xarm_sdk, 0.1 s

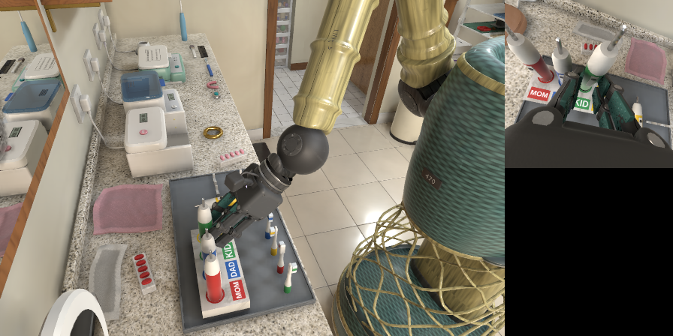R 747 27 916, 67 -7 -74, -10 -100 1, 25. Camera 826 460 1428, -25 -73 -63, -95 32 1
arm.set_servo_cartesian([747.0, 27.0, 916.1, 179.3, -42.7, -5.2])
arm.set_gripper_position(191)

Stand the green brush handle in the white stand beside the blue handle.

arm.set_servo_cartesian([747.0, 26.7, 910.3, 179.3, -42.7, -5.2])
arm.set_gripper_position(2)
